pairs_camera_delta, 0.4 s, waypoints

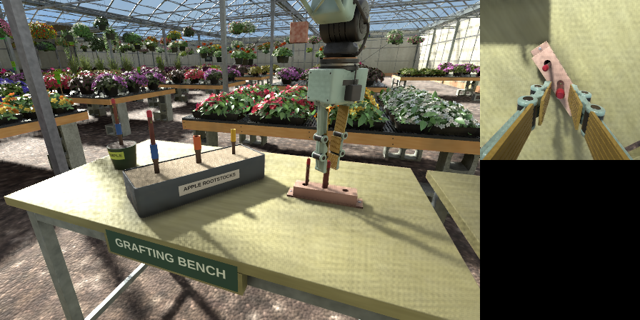R 240 4 698, 1 94 35, 88 -18 44, 34. Camera 1173, -2 -93 -36

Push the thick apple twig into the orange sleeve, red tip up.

position x=+1 y=+38 z=+15 rotation rx=+0.3 ry=+0.1 rz=-0.2
